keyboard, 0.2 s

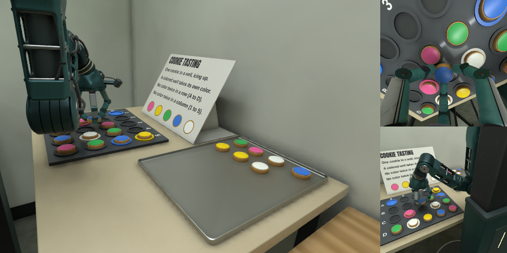R -314 240 731, 1 100 0, -55 0 -84, 40, tips 0 -28 152, 25 14 152, -24 14 152. Base. Camera 296, 2 33 94, 100 -5 0

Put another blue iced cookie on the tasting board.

> a17 f10 s10 q3 x15
